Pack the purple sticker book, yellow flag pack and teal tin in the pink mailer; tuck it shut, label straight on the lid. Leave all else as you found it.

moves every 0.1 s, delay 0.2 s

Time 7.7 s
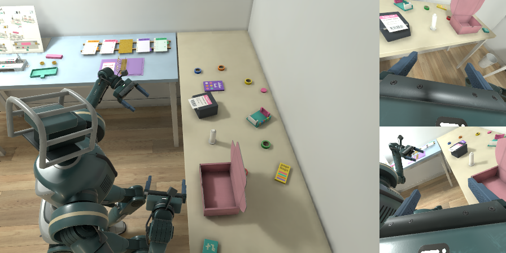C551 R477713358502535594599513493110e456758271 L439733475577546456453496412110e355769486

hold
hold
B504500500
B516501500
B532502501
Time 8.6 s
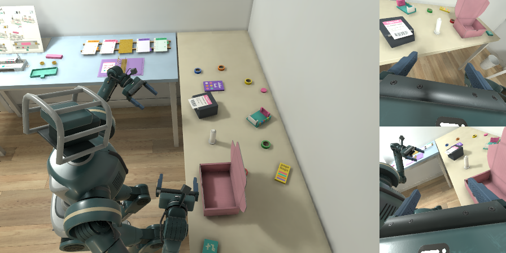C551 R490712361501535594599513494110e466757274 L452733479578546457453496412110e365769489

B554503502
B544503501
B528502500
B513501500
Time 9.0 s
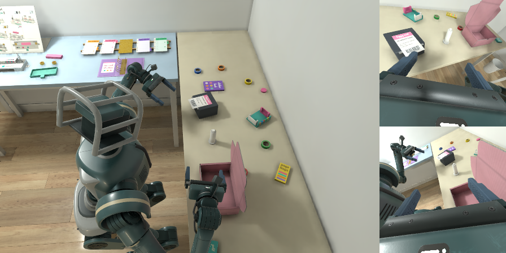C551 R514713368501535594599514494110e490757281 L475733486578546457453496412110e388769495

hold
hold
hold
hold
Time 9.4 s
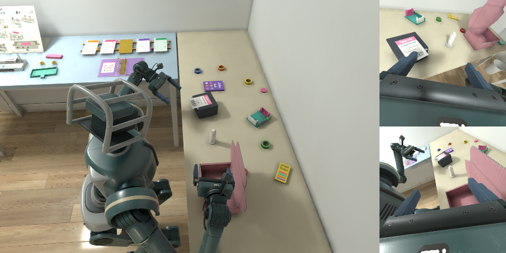C551 R518712370501535594599513494110e498757283 L480733487578546457453496412110e396769498

hold
L512503513497497499500
L525506527494495498500
L535508538493493498500
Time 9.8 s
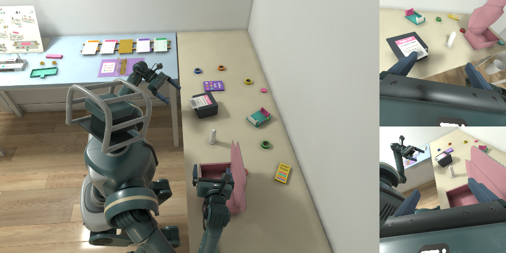C551 R518712370501535594599513494110e497757283 L480733488578546457454496412110e395769497

L539507541494491499500
L541507544495490501500
L540507545496490502500
L540507546498490504500
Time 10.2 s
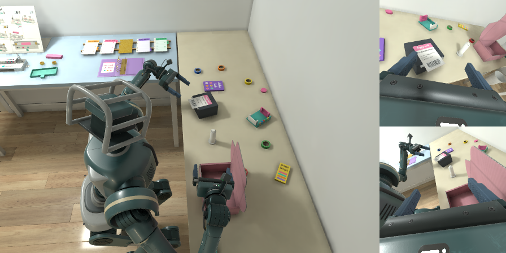C551 R518712370501535594599513494110e498757283 L495736503583541461463488408110e399767501

L540508545500490506500
L541510545502489508500
L538513543503490508500
L529511535503491506500
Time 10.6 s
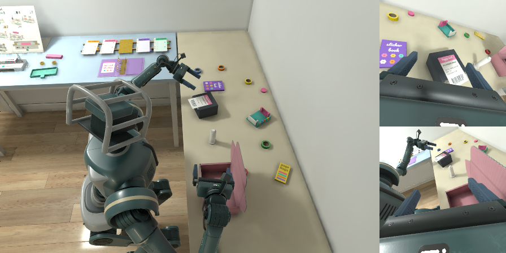C551 R518712370501535594599514494110e498757283 L512740521584546471476483404110e405756510

L518509523503494504500e506465511
L513507516503496504500e503466508
L513507515503496504500e504469506
L512508516503495503500e509484504
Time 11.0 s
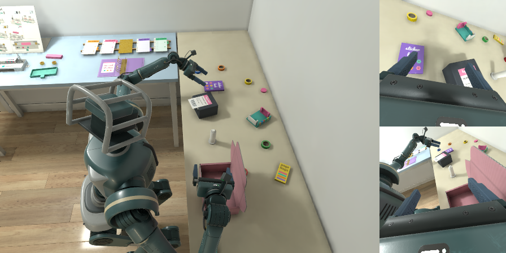C551 R518712370501535594599513494110e498757283 L523744533582554482488486402110e410739517

L513510518503495504500e517502502
L519515523504494506500e533524499
L525521529506493508500e544530496
L526524528507493508500
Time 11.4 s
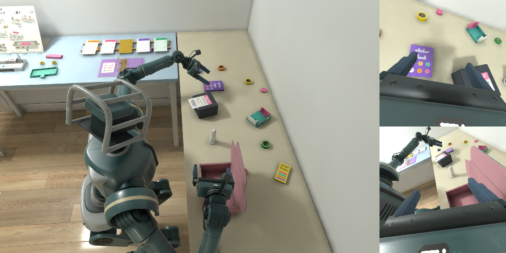C551 R518712370501535594599513494110e498757283 L528748540580559490495490401110e415732519

L522521525507493507500
L514514516505495505500
L506507508
hold
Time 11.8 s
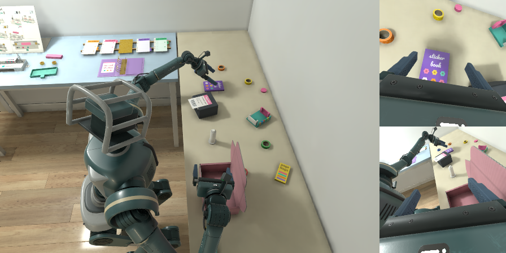C551 R518712370501535594599513494110e498757283 L538757551574567503505499400110e432741517

hold
L500502500
L503512502500499500500
L506524503
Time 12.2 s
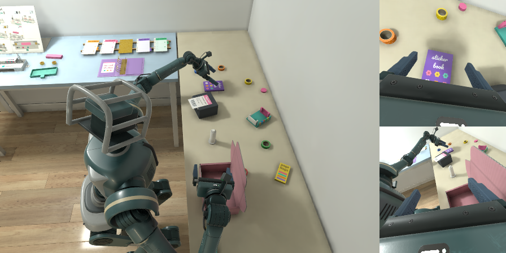C551 R518712370501535594599513494110e498757283 L539758552573568504506500400110e435742517

L509529502
L509526502
L509522501
L508518501500499500470
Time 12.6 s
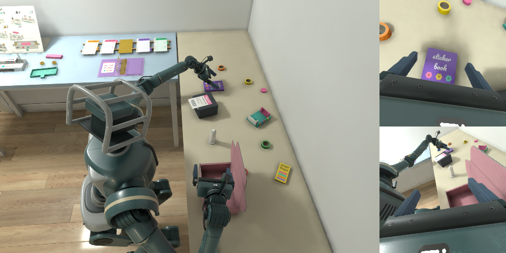C551 R518712370501535594599514494110e498757283 L541767553573568505507500400110e436745516

L506512501
hold
L500501500
hold
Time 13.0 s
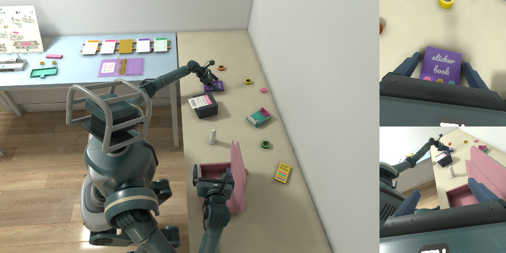C551 R518712370501535594599514494110e498757283 L544773554573568505508500400093e440747514

hold
hold
L500500500500500500494
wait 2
R508497486499504500468 L498487500
R517494472497507500500 L496474500
R527493460495511501500 L495460500
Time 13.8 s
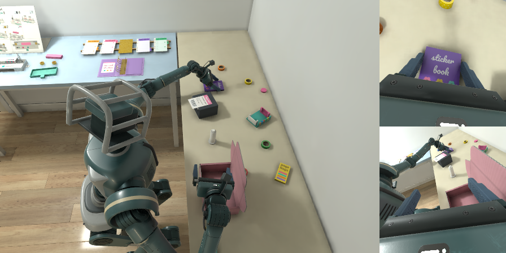C551 R518712370501535594599514494110e498757283 L544773554573568505508500400084e440747514

R533495458495513501500 L496458499
R540499460495514501500 L498462500
R545503464494514500500 L499470500
R549508471494515500500e500490495 L500485500
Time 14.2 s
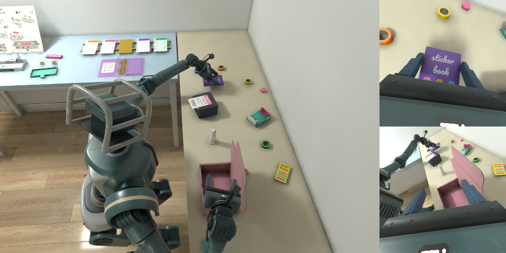C551 R528710355513539591597514480078e493752276 L543760553573568506508500400084e439743516

R551513477494515500500 L500495500
R552518484494515501500
R553521489494514501500
R552525494495514500500
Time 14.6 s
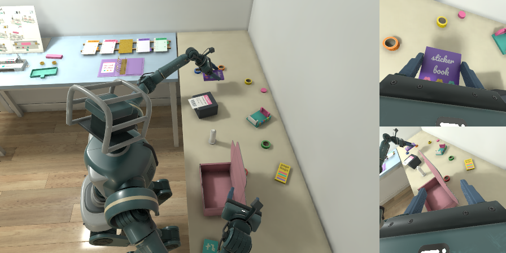C551 R547713342531547583591512460078e492748273 L542752553573568505508500400084e440740516

R550527499495513500500 L500500500
R549530504495513500500
R547530508495513500500
R546532511496513500500
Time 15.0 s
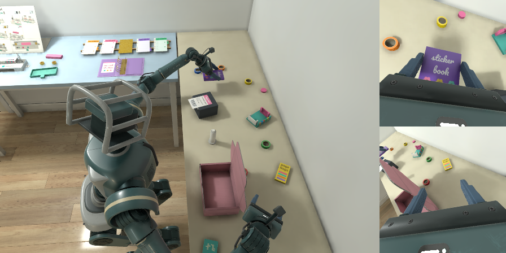C551 R566722338543553573582510444078e496747275 L542752553573568506508500400084e440740516

R543533514496512500500e516510524
R541535517496511500500
R539536519496511499500
R537537521496511499500
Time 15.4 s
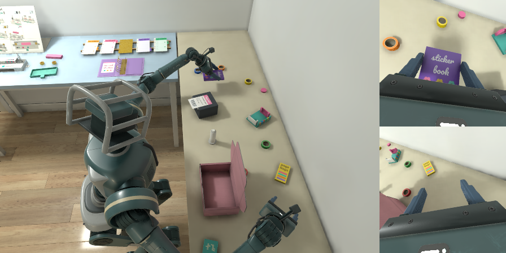C551 R587736341556558559569506428078e502750283 L542752553573568506508500400084e440740516

R533536523496510500500
R527531520497508500500
R519522515498506499500
R510512509
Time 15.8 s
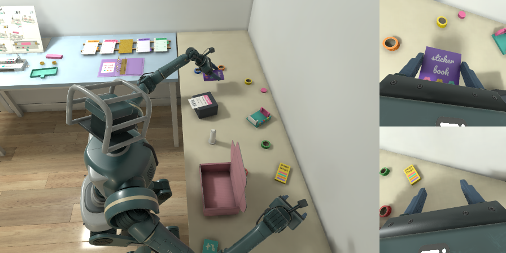C551 R603752349563562546558502419078e508753294 L542752553573568506508500400084e440740516

hold
R500500502500501500500
hold
hold
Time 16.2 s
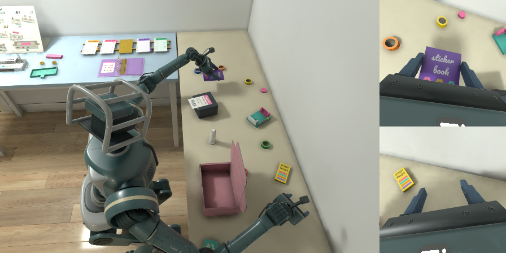C551 R608758352566563542553500416078e510755299 L542752553573568505508500400084e440740516

hold
B498497504
B497492512
B495486521
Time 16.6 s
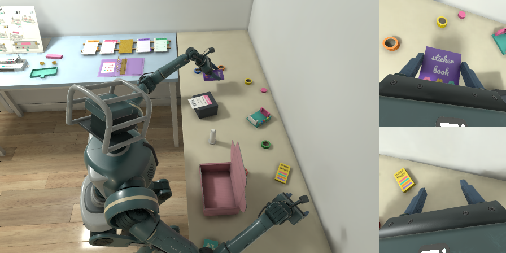C551 R608758353566563541553500415078e510755299 L542752553573568506508500400084e440740516

B494480530
B492475538
B490470544
B489467549
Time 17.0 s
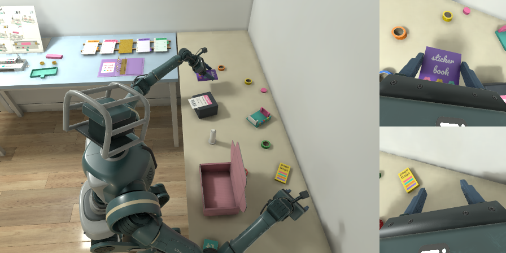C551 R609758359563563545558500419078e514755298 L530752554572568510515500401084e433740511

B489464554
B489463557
B488462557
B488461557
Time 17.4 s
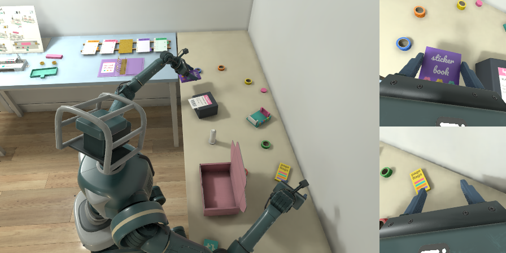C551 R610758369557563553568500427078e524755298 L507752554571568519527500404084e414740497

B489463555
B490465552
B490468548
B491472543
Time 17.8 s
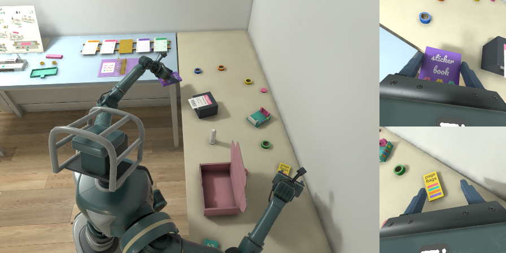C551 R609758385546563562580500440078e537755299 L474752548566568532544500410084e395740478

B492477535
B494483527
B496488519
B498494510
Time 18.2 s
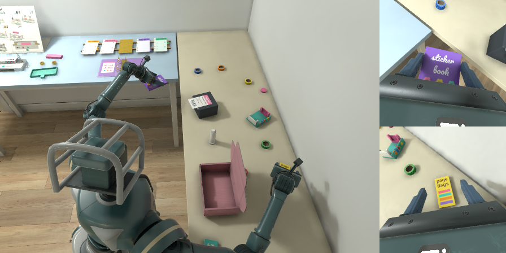C551 R606758395539563567587500450078e545755301 L454752541562568539554500416084e382740461

hold
hold
R501502501
R505513505
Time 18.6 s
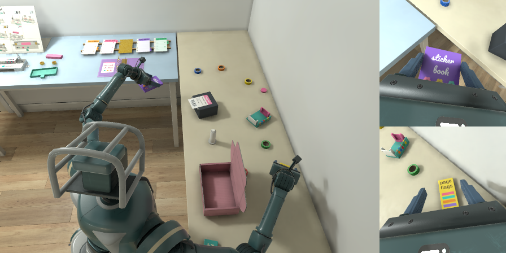C551 R606758398537563569588500453078e548755302 L449752539561568541556500417084e379740456

R509524511
R510528513
R509526513
R507523511500500500500
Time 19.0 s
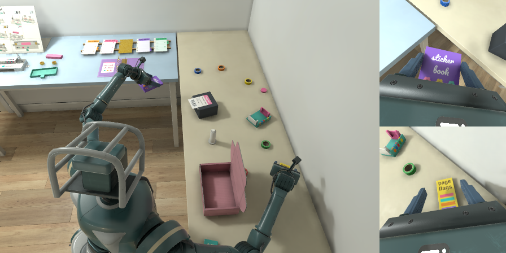C551 R608764400537563568588500453078e547756304 L449752539561568541556500417084e379740456

R505519510500500500467
R503511506
R501505502
hold
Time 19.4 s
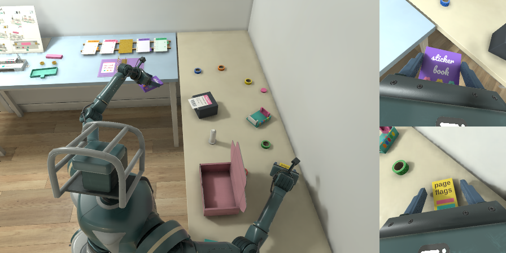C551 R611773405537563568588500453073e546758309 L449752539561568541556500417084e379740456

hold
hold
hold
hold
